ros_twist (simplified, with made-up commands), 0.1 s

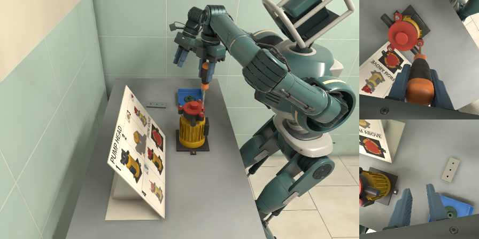R 405 -288 278, 39 15 -91, 35 -94 -1, 24. L 361 -24 346, 7 2 -100, -45 89 -1, 29. Base. Camera 644 824 808, -18 -78 -59, -98 20 3

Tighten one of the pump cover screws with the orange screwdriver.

right_twist: {linear: {x: 0.000, y: 0.000, z: 0.000}, angular: {x: 0.00, y: 0.00, z: 0.00}}
right_gripper: {position: 0.024}
left_twist: {linear: {x: 0.001, y: -0.001, z: 0.000}, angular: {x: -0.03, y: 0.00, z: 2.23}}
left_gripper: {position: 0.000}
cmd_vel: {linear: {x: 0.000, y: 0.000}, angular: {z: 0.00}}
